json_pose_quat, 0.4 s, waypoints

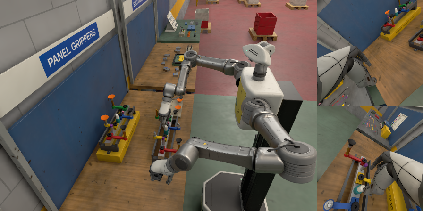R 570 24 205, 0 0 -100, 24 97 0, 43, tips 12 10 134, 16 92 135, 7 47 80, -11 44 71. L 502 551 333, 0 0 -100, -98 20 0, 26, tips 14 -21 134, 16 -80 136, 7 -47 80, -11 -44 71. Base. Camera 372 1093 1134, 18 -79 -58, -98 -19 -5
{"right": {"position": [0.570, 0.024, 0.205], "rotation": [0.001, -0.123, -0.992, -0.001], "gripper": 0.043, "thumb": [0.012, 0.010, 0.134], "index": [0.016, 0.092, 0.135], "middle": [0.007, 0.047, 0.080], "ring": [-0.011, 0.044, 0.071]}, "left": {"position": [0.502, 0.551, 0.333], "rotation": [0.000, 0.632, -0.775, 0.000], "gripper": 0.026, "thumb": [0.014, -0.021, 0.134], "index": [0.016, -0.080, 0.136], "middle": [0.007, -0.047, 0.080], "ring": [-0.011, -0.044, 0.071]}, "base": [0.000, 0.000, 0.000]}

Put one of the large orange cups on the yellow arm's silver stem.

{"right": {"position": [0.617, -0.117, 0.166], "rotation": [0.000, -0.281, -0.960, 0.002], "ring": [-0.011, 0.044, 0.070]}}
